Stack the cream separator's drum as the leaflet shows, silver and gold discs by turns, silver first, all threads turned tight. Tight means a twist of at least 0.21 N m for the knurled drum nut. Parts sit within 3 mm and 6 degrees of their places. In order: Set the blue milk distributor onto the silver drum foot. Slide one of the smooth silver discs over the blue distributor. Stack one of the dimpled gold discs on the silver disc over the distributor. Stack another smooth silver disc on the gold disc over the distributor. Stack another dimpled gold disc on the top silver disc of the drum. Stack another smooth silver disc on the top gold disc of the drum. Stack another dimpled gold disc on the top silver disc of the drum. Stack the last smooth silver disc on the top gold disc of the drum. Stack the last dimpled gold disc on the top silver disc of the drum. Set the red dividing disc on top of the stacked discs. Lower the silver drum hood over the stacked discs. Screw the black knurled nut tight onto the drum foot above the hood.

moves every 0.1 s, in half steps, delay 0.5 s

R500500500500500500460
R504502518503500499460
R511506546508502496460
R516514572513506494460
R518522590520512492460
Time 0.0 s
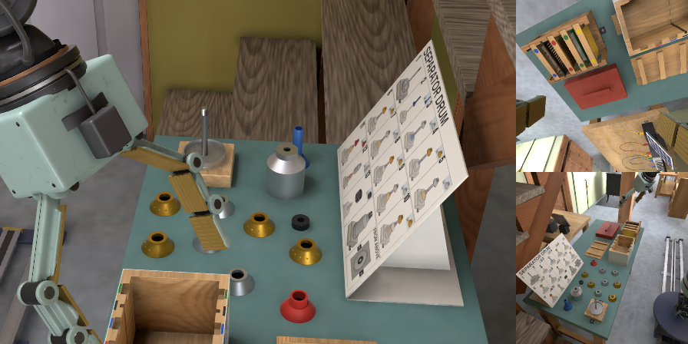C537 R482654389545586476552496585176e375489437

R519530599526516493460
R517536604528516493460
R517538600528514493460
R515538593525514494460
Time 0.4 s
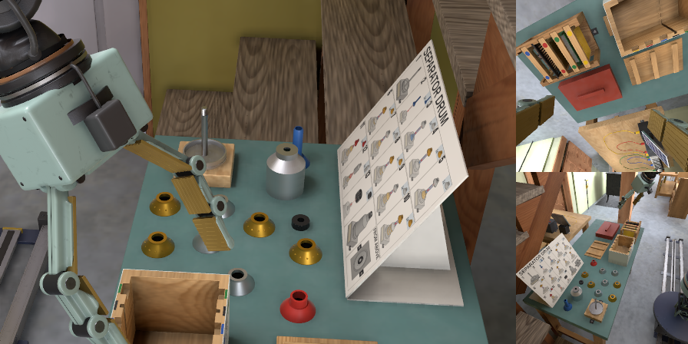C537 R484654396546586479553492584148e376489438

R513538588525514496473
R516540595529514498500
R516542602531514496500
R517542604530516498500
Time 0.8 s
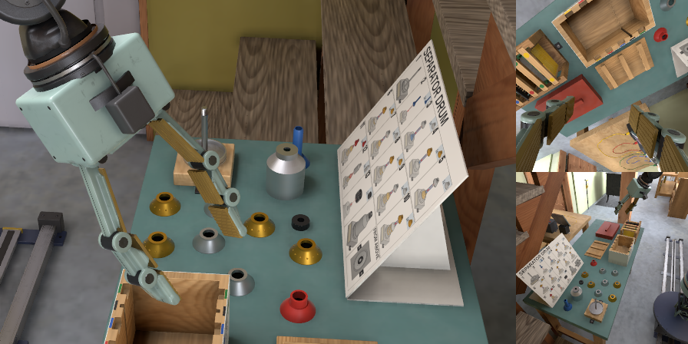C537 R488659416548587488563476574090e380489443

R518540602530516500500
R518538602532516501500
R519538600532516501500
R519538600531514503500
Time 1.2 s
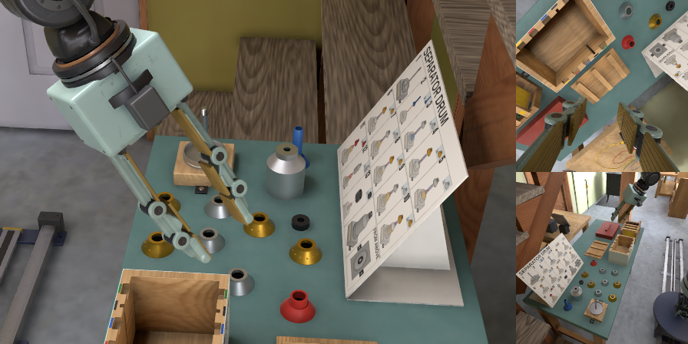C537 R492665436550587497570461560056e386492447

R519538600531514503500
R519538599530514505500
R519536600530514505500
R519536599530514507500
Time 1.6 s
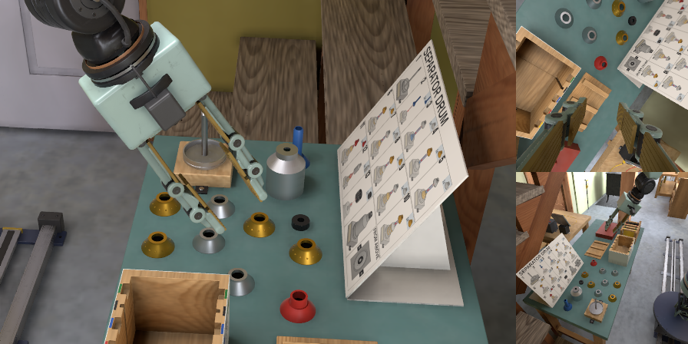C537 R496673458550586508578451540056e396496453

R521536599530514507500
R521536599531512509500
R519536599530512511500
R519536599528514510500
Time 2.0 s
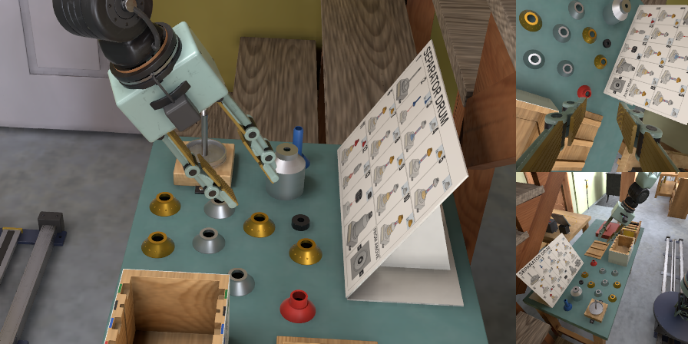C537 R501681480549585520583448520056e406502460

R521536599528514510500
R520538597530514511500
R520536597529512513500
R519536599529512513500
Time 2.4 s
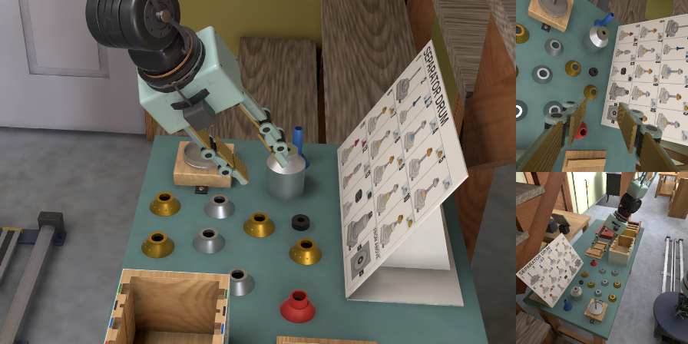C537 R505689501546583531588452500056e417510469

R521536599529514515500
R520538597527514514500
R520540597526514516500
R520540597528512517500
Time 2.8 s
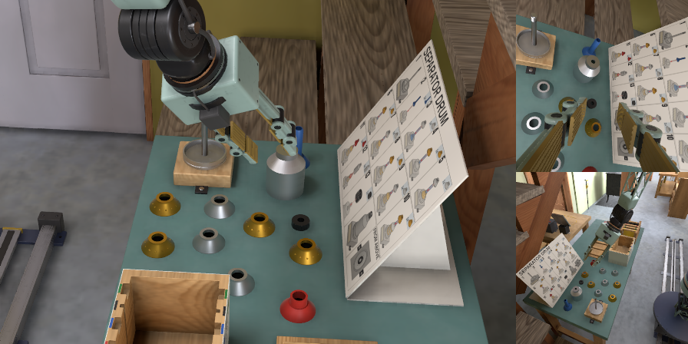C537 R509697523543580542590462480056e427519478

R521540593528512517500
R520538586524510515500
R517536576519508511500
R514532556
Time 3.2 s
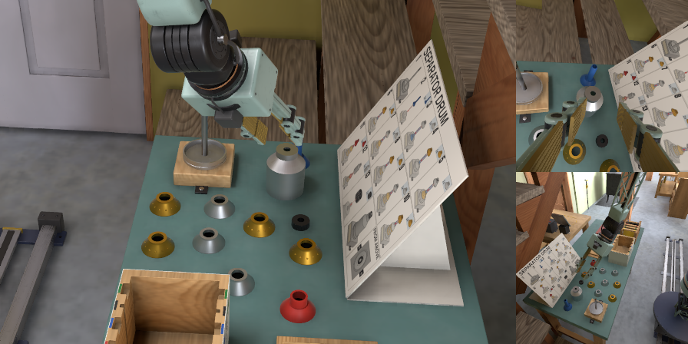C537 R514705545538576552591478465056e436530488

R510524538506498500500
R505512517
hold
hold
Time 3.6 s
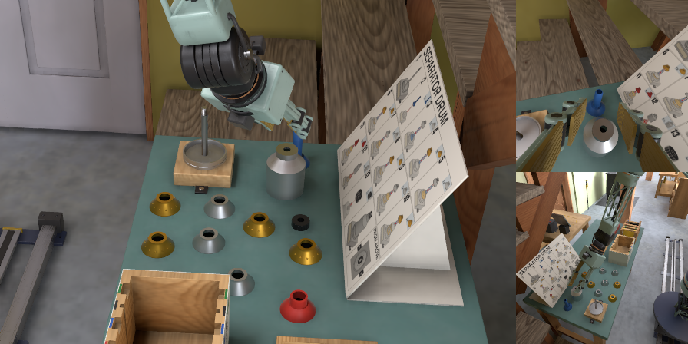C537 R518713564534571562589497455056e445543497

hold
hold
R501504503
R508522514
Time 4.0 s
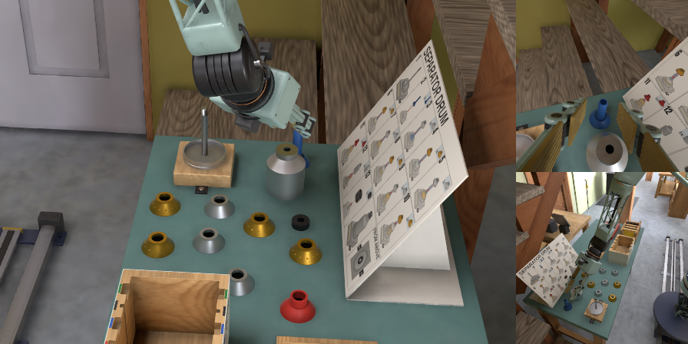C537 R520718571532569564589500455056e448550502

R516542527
R521556535
R519554537
R515542529
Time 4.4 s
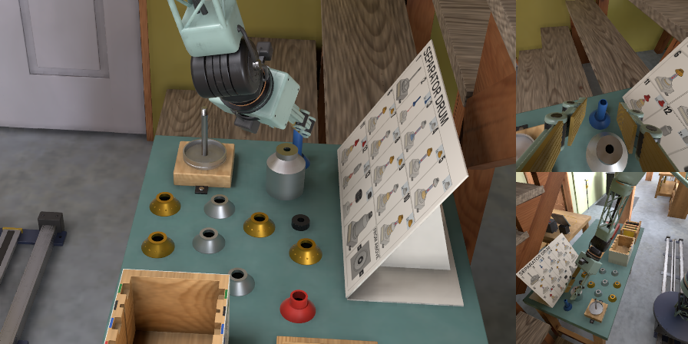C537 R520718571533569565589500455056e448550502

R510528519
R505510508
hold
hold
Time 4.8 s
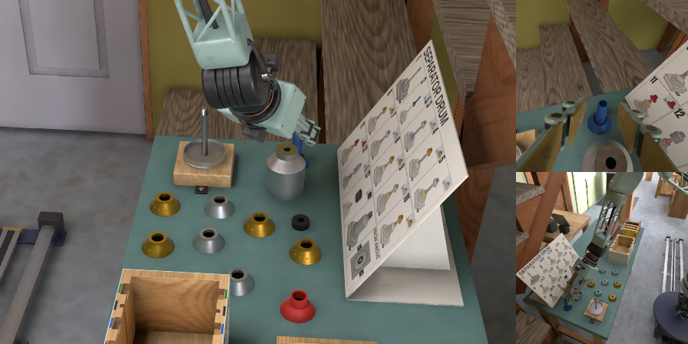C537 R523727577532569565589501455056e452558506

R500500500500502500460
R500502500500500500460
R500500500500500500460
hold
